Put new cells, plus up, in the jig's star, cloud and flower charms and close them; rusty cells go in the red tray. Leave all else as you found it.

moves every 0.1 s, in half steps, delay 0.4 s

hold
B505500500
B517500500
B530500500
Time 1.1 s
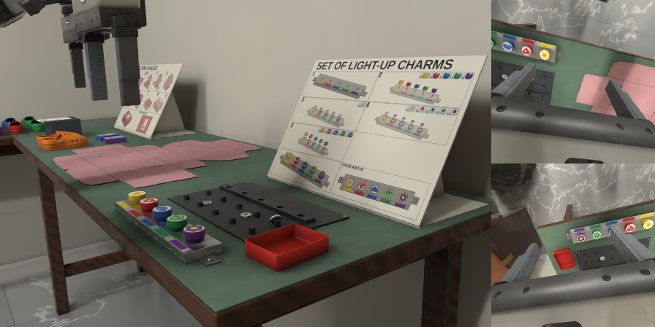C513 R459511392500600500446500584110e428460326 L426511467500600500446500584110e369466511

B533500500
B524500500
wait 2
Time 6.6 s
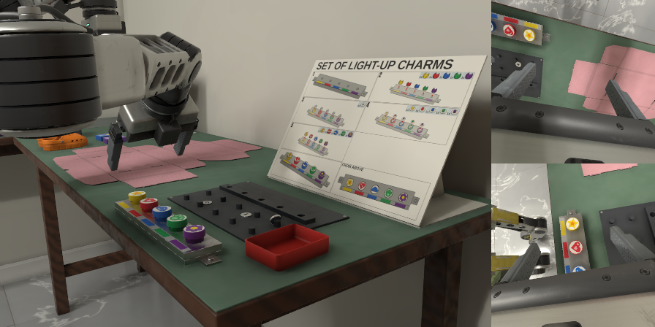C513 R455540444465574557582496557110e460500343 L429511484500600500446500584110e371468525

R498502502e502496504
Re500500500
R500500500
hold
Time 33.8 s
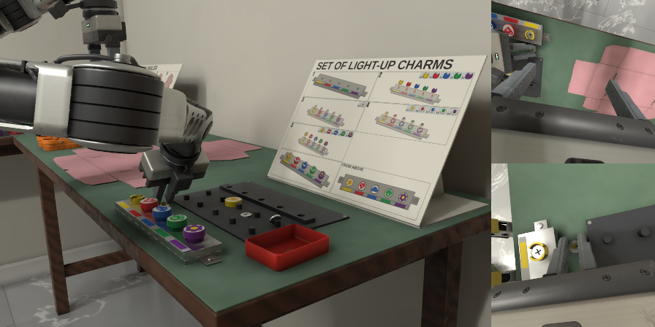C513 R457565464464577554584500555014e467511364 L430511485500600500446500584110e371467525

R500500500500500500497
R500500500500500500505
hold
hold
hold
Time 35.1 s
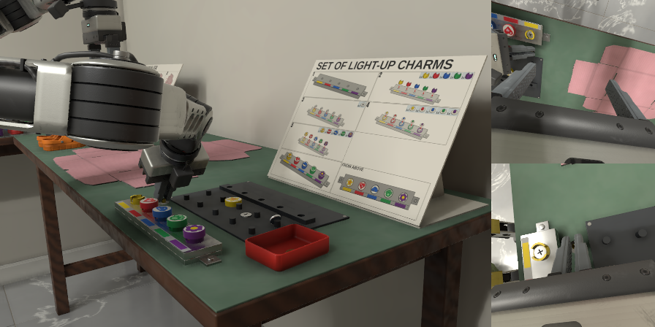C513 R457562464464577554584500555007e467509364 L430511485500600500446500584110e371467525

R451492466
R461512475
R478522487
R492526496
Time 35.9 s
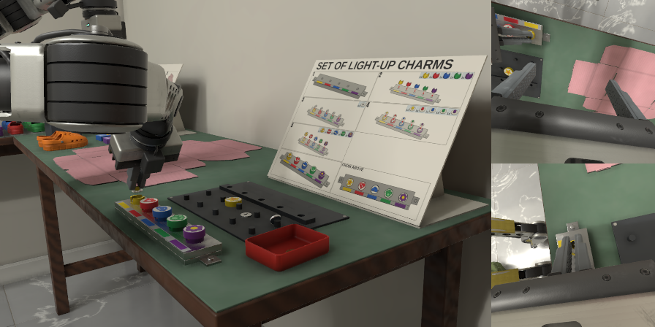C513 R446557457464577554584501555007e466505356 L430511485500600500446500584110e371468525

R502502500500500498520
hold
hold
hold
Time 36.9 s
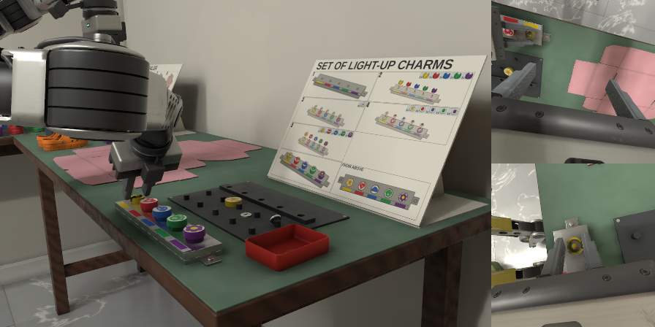C513 R446559457465577554584500555027e466506356 L430511485500600500446500584110e371468525

R596496505498460498500
R602506506500456500500
R596510505500458500500
R588510505500464500500
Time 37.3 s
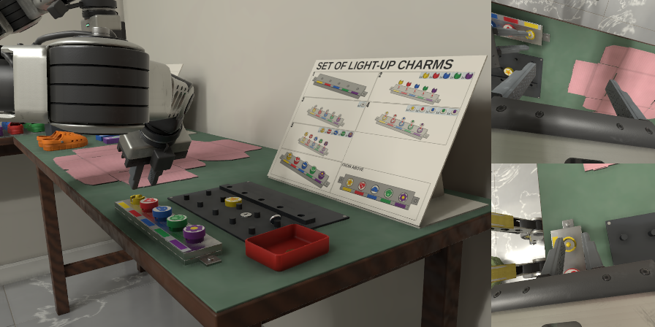C513 R455554457460578548577500564027e467505360 L429511485500600500446500584110e371468525

R578510503500468500515
R564510502500474500500
R554508502500478500500
R544506502500484500500
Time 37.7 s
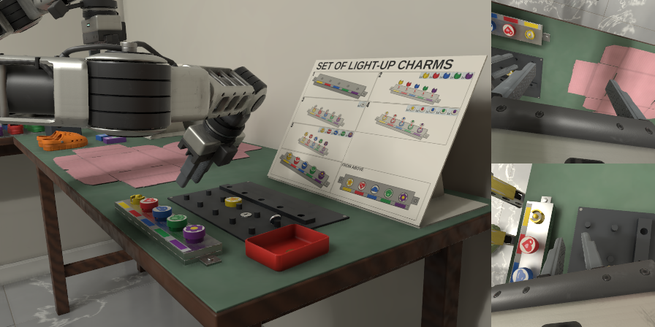C513 R475555459447577534555500584027e468508377 L430511485500600500446500584110e371468525

R530504501500490498500
R522504501500492498500
R516502501500494498500e467496585
Re474496559
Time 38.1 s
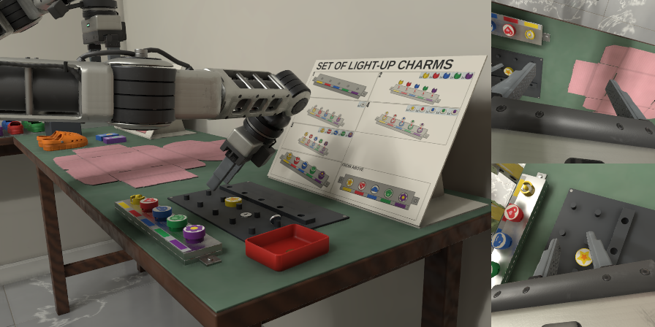C513 R486557459440576525540501592042e466509397 L430511485500600500446500584110e371468525

hold
R502502496500500500500
hold
hold
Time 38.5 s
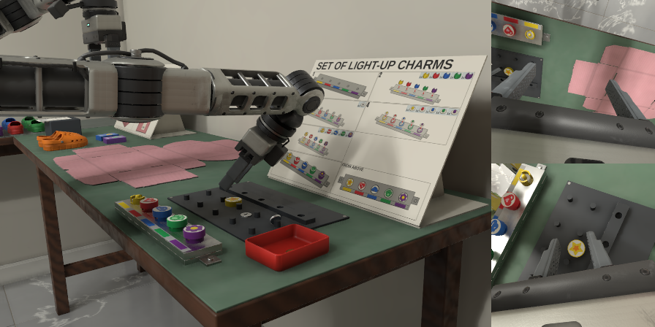C513 R489557459440576523536500593042e460508411 L429510485500600500446500584110e371467525

R504502502498510500500
R504504502498518500500
R502506502500524500500
R502506502502538500500
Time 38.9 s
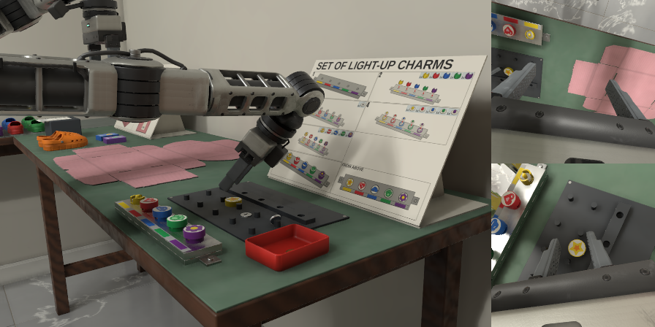C513 R490557459440576523536500593042e460508410 L429511485500600500446500584110e371467525

R502508504502552500500
R502508500500558500500
R502508502500558500500
R502516502500546500500
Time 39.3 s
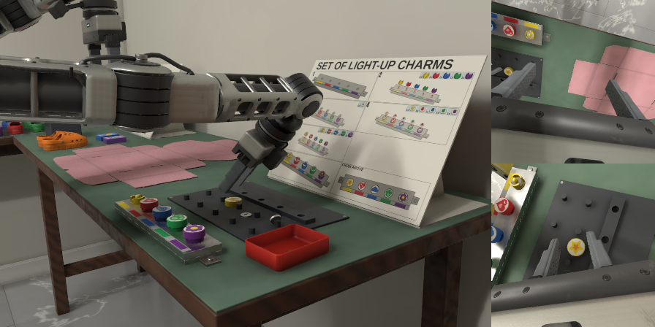C513 R490558460445577534553500585042e466511394 L430511485500600500446500584110e371467525

R500528502502524500500
R500528502500508500500
R500520500500502500500
hold
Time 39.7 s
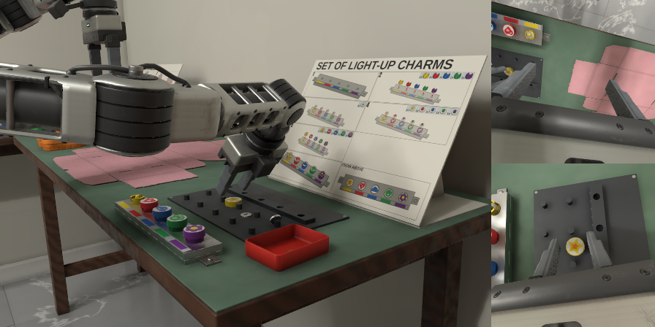C513 R491561460463577552582500558042e467514374 L429511485500600500446500584110e371467525

R500504500500500500460
R500500502500500500460
R500500500500500500467
hold
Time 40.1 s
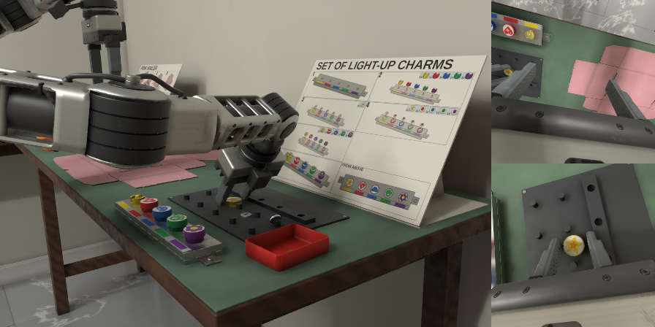C513 R491565460465577554584500555042e467516373 L430511485500600500446500584110e371467525

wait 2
R500492500
R500484500
R500472500
R494460500
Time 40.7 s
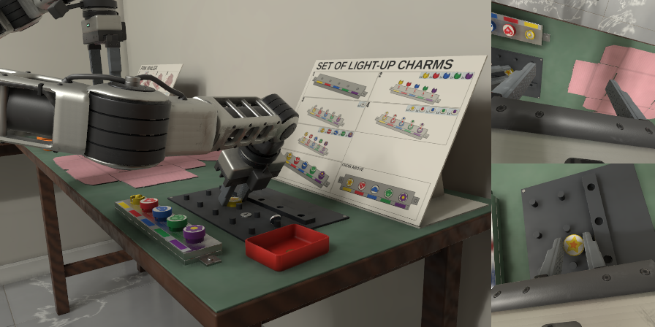C513 R491565460465577554584500555031e467516373 L430511485500600500446500584110e371467525

R470452499
R442452496
R412468493
R390488492
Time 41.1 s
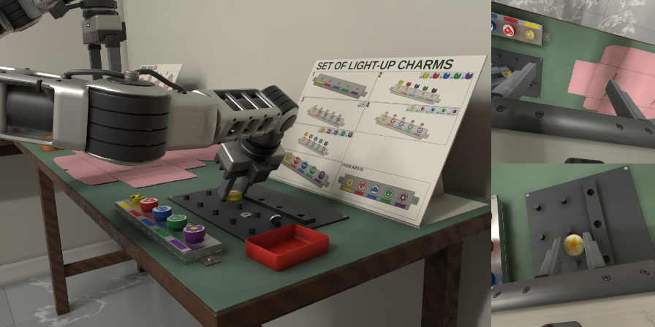C513 R490559460465577554584500555031e467514372 L430511485500600500446500584110e371467525

R380498492e492492456
R382500492e491492462
R394500492e493494472
R410506493e495498482
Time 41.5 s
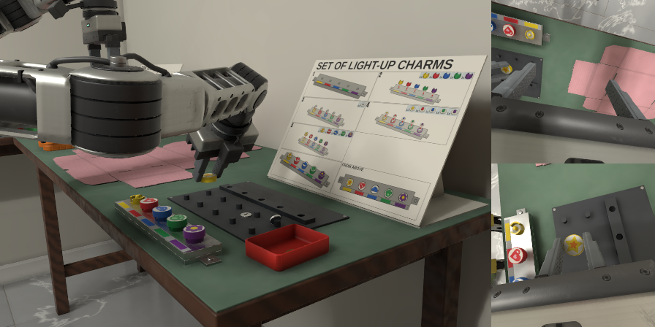C513 R473553459466577554584499554031e466511362 L430511485500600500446500584110e371467525

R440516496
R468526499
R490526500
R496520500
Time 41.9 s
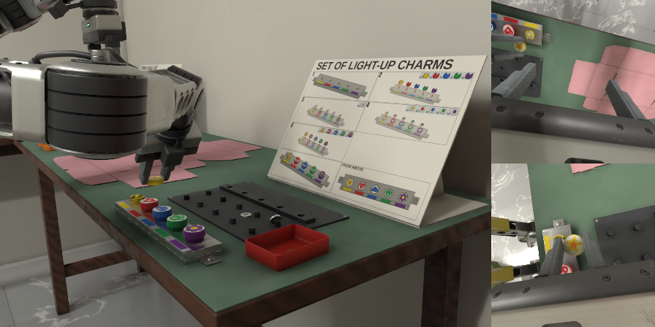C513 R451553457465577554584500554031e465510355 L430511485500600500446500584110e371467525

R500514500
R500510500
R502506500
hold
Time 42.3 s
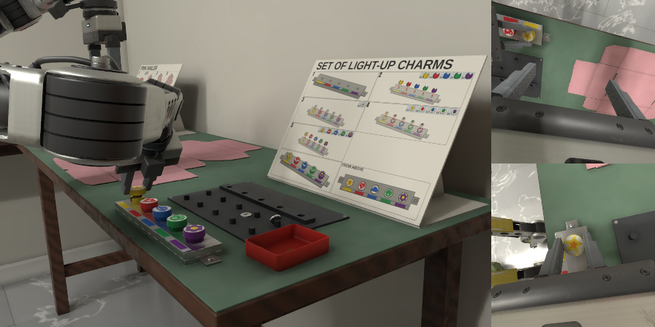C513 R446558457465577554584500555031e464512355 L430511485500600500446500584110e371467525

hold
hold
R500504500
R502506500
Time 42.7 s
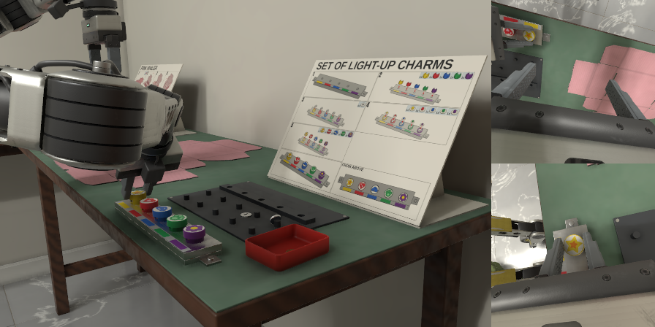C513 R446559457465577554584500555031e464512355 L429511485500600500446500584110e371467525

R502512500
R502518500
R502524500
R502526500
R502528500
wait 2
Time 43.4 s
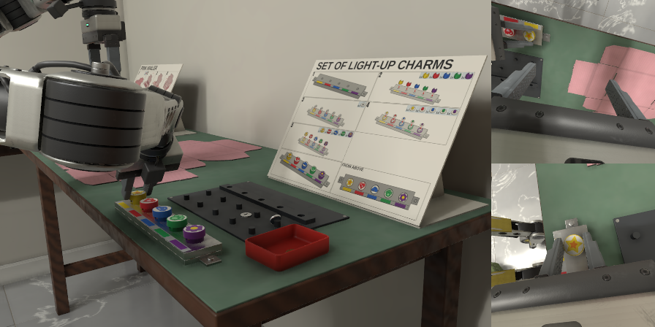C513 R446559457465576555584499555031e464513355 L429510484500600500446500584110e371467525

R502516500
R502506500
R502502500
R502500502498500500513
R502498502
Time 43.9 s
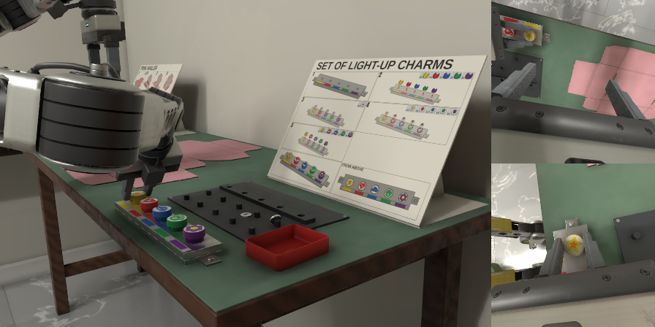C513 R446560457464576555584500555031e464513355 L429511484500600500446500584110e371467525

hold
hold
R500498498
R504482492
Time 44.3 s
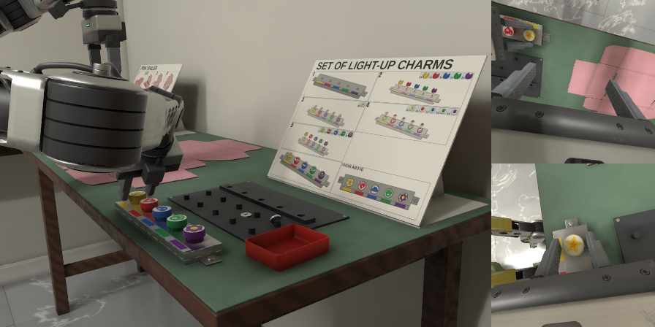C513 R447560457464576554584501555044e464513355 L430511485500600500446500584110e371467525

R513466478
R534466445500500500503
R555474414
R562488402
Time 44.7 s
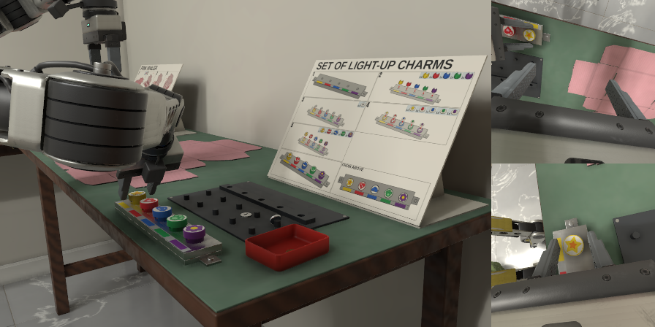C513 R447558456465577554584500555044e464512355 L430511485500600500446500584110e371467525

R555502412
R538522443
R517536473
R504536492
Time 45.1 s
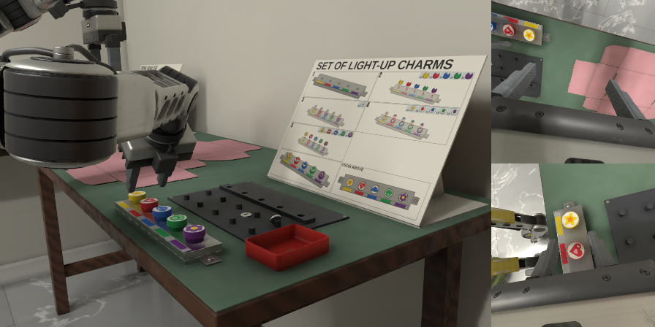C513 R457552441465577554584500555047e459509341 L430511484500600500446500584110e371467525

R500526498
hold
R500504502500500498460
R500500502500500498460
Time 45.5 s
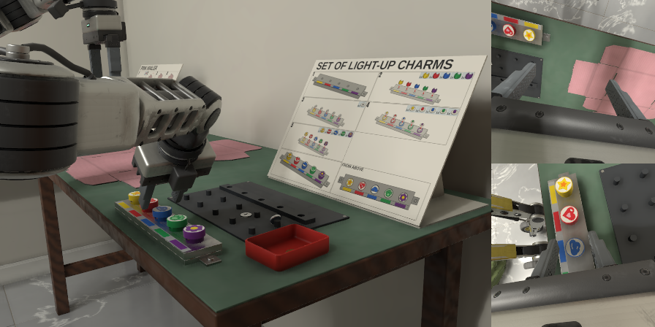C513 R462558433464576554584500555047e456509336 L430511485500600500446500584110e371467525

R500500500500500500469
hold
hold
hold
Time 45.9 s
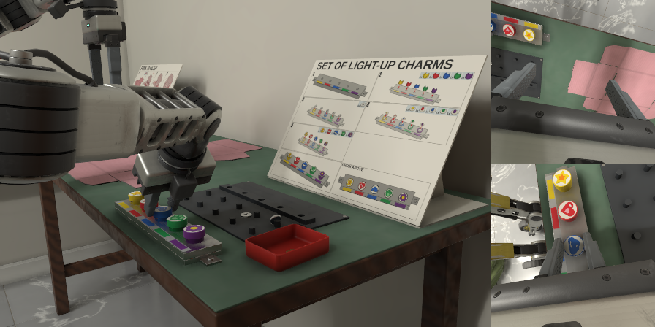C513 R462560433465577554584500555031e456510336 L430511485500600500446500584110e371467525

R502496500
R502492500
R502488502
R500482502
R500480500
R502486502
R515492517e511494514
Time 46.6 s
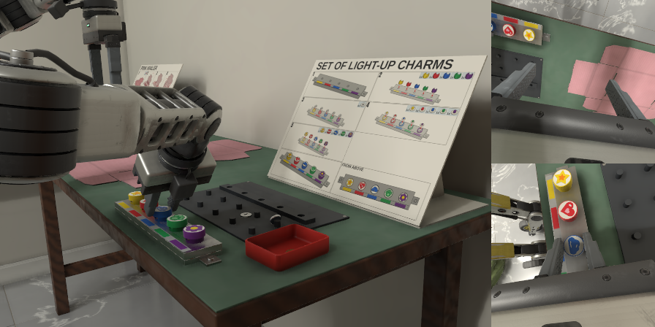C513 R462560433464577553584501555031e456510336 L430511485500600500446500584110e371467525

R531498535
R550502558
R559506572
R558516570
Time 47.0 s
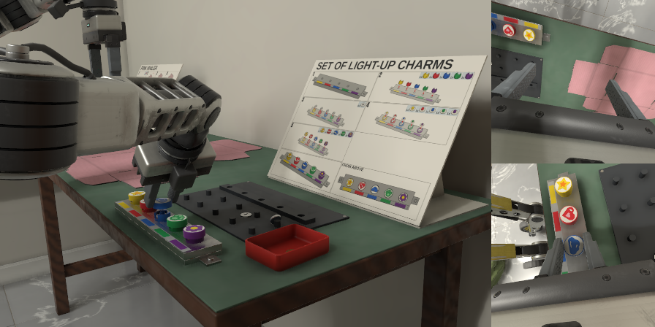C513 R462555433465577554584500555031e457509337 L430511484500600500446500584110e371467525

R548528558
R529538531
R510540510
R500530500
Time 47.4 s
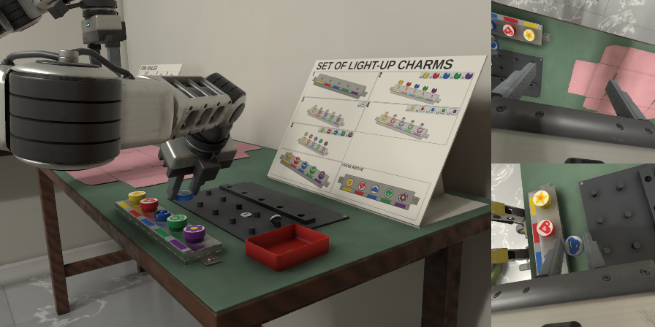C513 R473556446464577553583501555031e464511353 L430511485500600500446500584110e371467525

R500518500
hold
R500502498500500500511
hold
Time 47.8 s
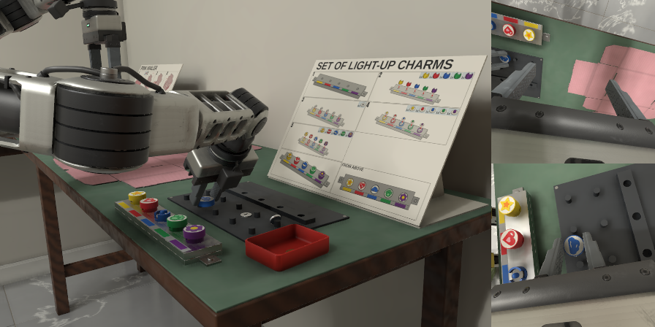C513 R478564452465577554584500555031e465515358 L430511485500600500446500584110e371467525

hold
hold
hold
hold
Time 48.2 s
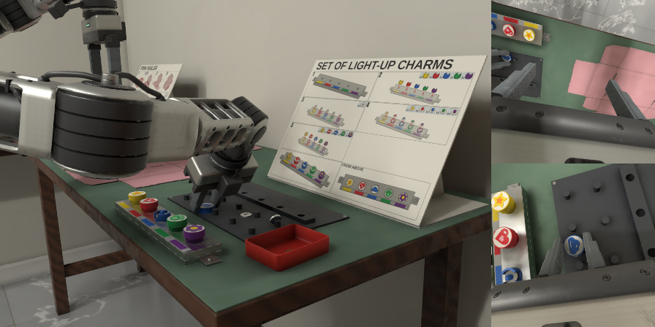C513 R478565452465577554584500555042e465515358 L430511485500600500446500584110e371467525

R498480500
R494458494500500500474
R471448467
R446456436
R435472422e465476411
R437488426e461476417
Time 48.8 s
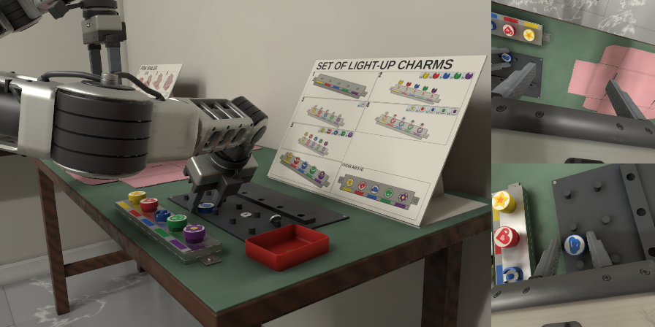C513 R478562452465577554584500555042e465513357 L430511485500600500446500584110e371467525

R454508446e468488441
R473522469
R488524488
R496516498
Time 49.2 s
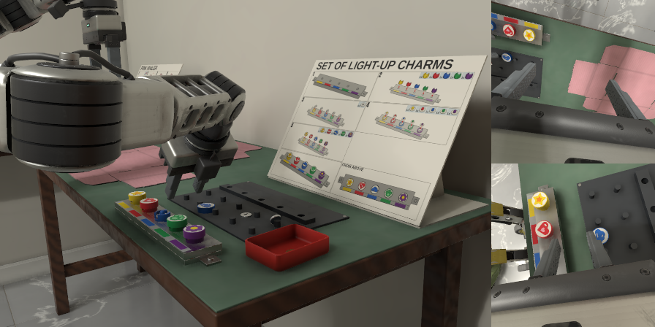C513 R467554439465577554584499554042e458508340 L430510484500600500446500584110e371467525

R500510500
R500508500
R500506500
hold
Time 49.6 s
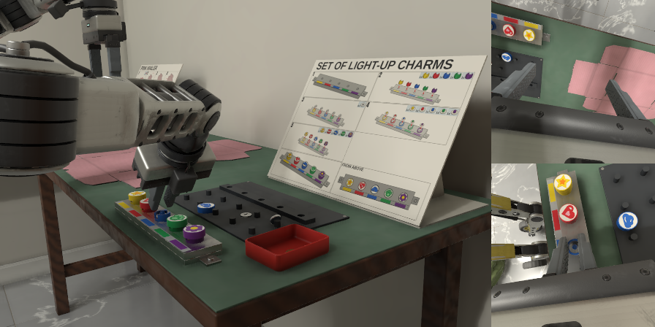C513 R462558433465577554584500555016e456509336 L430511485500600500446500584110e371467525

hold
R500500500500500500490
hold
hold
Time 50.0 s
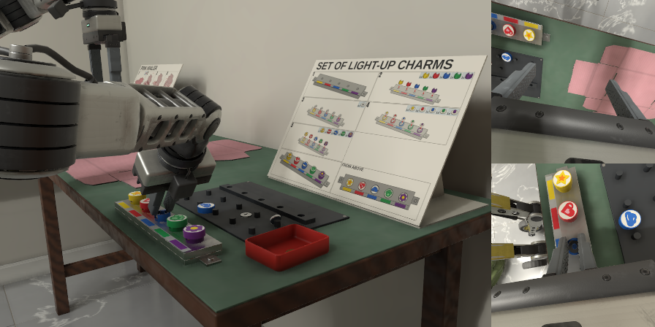C513 R462560433465577554584500555016e456509336 L430511485500600500446500584110e371467525

hold
hold
hold
R500494500
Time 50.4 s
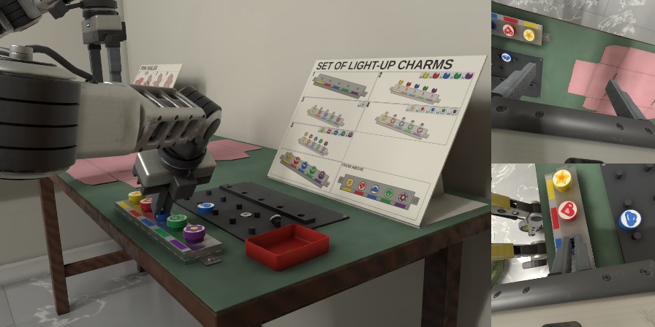C513 R462560433465577554584500555007e456509336 L430511485500600500446500584110e371467525

R502488500
R510478506
R523474515
R545494530
R559522540
R543544528
R516550509
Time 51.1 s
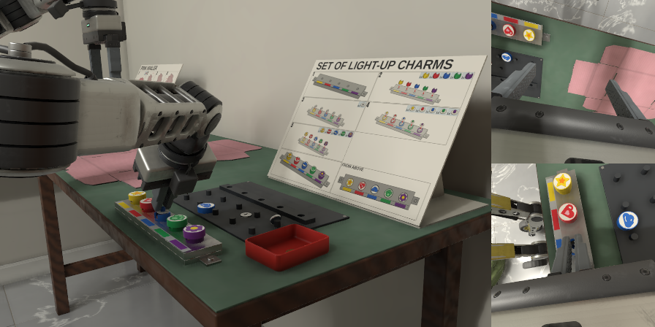C513 R463556434465577554584500555007e457508338 L429511485500600500446500584110e371467525

R502538500
R500520500
hold
R500502500500500500509
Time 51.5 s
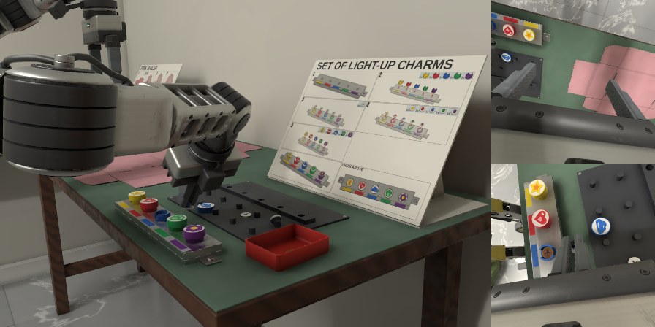C513 R473561440464576554584500555007e461512346 L430511485500600500446500584110e371467525

R500500500
hold
hold
hold
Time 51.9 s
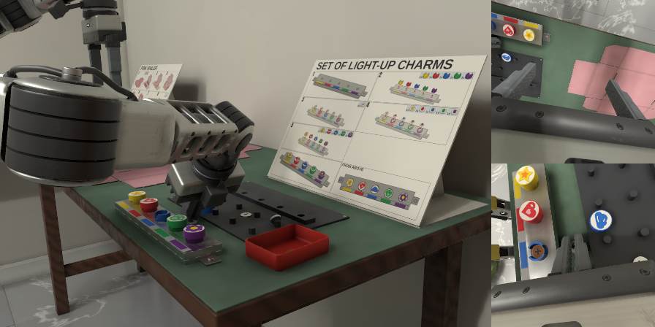C513 R473565440465577554584500555008e461513346 L430511485500600500446500584110e371467525

hold
R500476500502500500500
R494454496506500504522
R469450481514500508500
R445464464522500513500
R447492466518500513500
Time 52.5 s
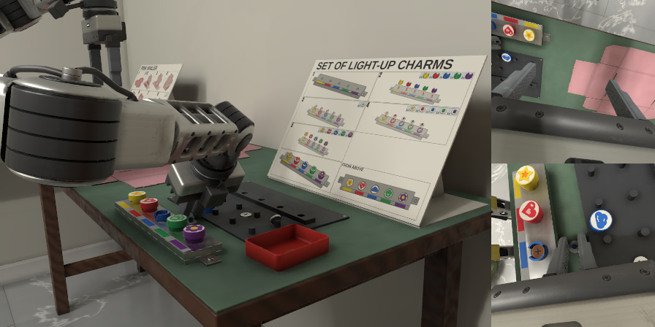C513 R473565440464576554584500555016e461513345 L430511485500600500446500584110e371467525

R467518479512500508500
R484526491
R494520496
hold
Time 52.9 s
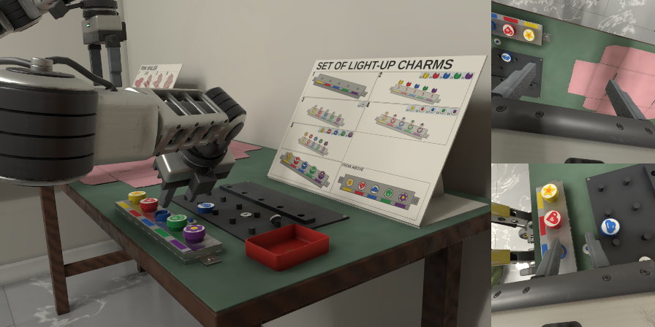C513 R465556434460567562584499555038e455511335 L429511484500600500446500584110e371467525

R500504500
hold
R500502500500500500462
hold
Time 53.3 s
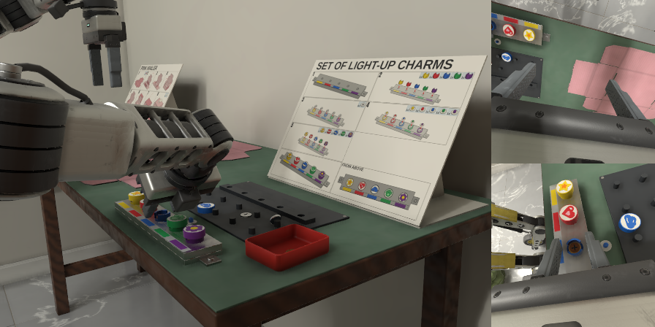C513 R462560433458564564584500555038e454512334 L430511485500600500446500584110e371467525

hold
hold
hold
hold
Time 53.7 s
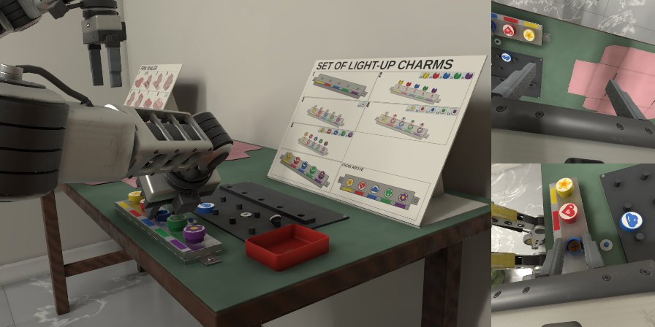C513 R462561433458564564584500555022e454512334 L430511485500600500446500584110e371467525

R500494500
R500490500
R500484500
R500478500
R500468500
R502458500
R504464496496500500500
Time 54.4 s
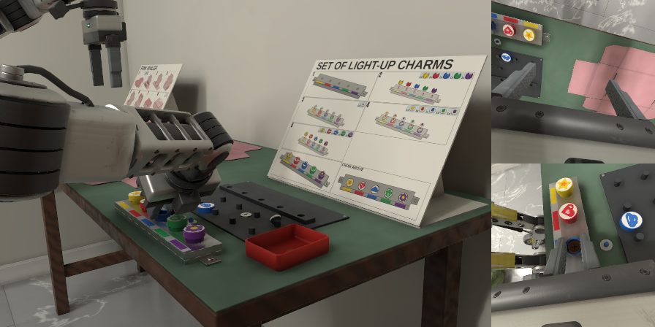C513 R462561433458565564584500555022e454512334 L430511485500600500446500584110e371467525

R510462496492498496500
R526466487477494483500e515476517
R545478478461488473500e527474535
R559486472451486466500e532476547
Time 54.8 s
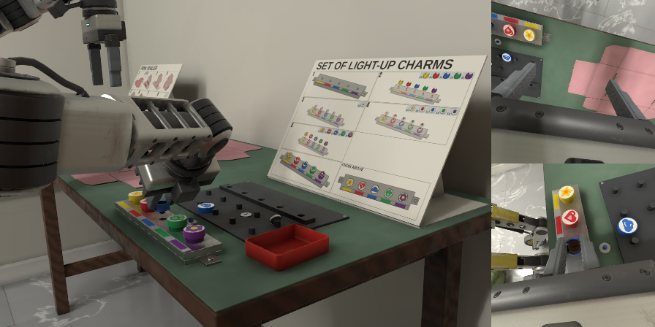C513 R462555433458565564584500555022e454510333 L429510484500600500446500584110e371467525

R565492470449486462500e534472555
R569496468447486458500
R569502468448486456500
R565510468452486454500
